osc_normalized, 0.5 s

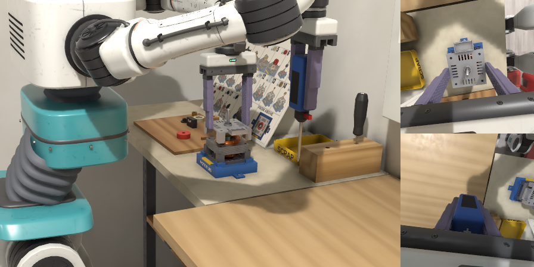R 438 -273 244, 0 0 -100, 1 100 0, 42. L 419 10 118, -1 -8 -100, -100 2 1, 86. Base. Camera -267 -1302 575, 40 86 -31, 91 -42 2

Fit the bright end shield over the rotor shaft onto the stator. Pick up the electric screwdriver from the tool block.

[0.000, 0.000, 0.000, 0.000, 0.000, 0.000, 0.57, -0.002, 0.001, -0.104, -0.004, -0.007, 0.000, -0.18, 0.000, 0.000, 0.000]
